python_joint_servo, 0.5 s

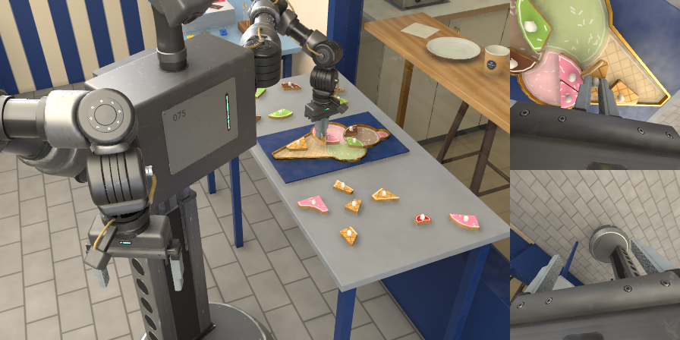R joints 158 45 -137 117 -79 41 -163, 410 -380 1285, 0 0 -100, -77 -64 0, 110. L joints 87 134 -118 122 -62 -14 -122, 27 592 914, 0 0 -100, -27 -96 0, 13. Torso joints 827. Base. Camera 957 -664 1945, -56 56 -61, 72 69 -3
right.servo_j([2.752, 0.787, -2.388, 2.042, -1.380, 0.719, -2.842])
right.gripper.move(0.110)
left.servo_j([1.516, 2.341, -2.068, 2.136, -1.087, -0.243, -2.125])
left.gripper.move(0.013)
torso.move(0.827)
base.move(0.000, 0.000, 0.000)

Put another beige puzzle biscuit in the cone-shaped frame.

left.servo_j([1.548, 2.328, -2.124, 2.104, -1.060, -0.264, -2.146])
left.gripper.move(0.012)
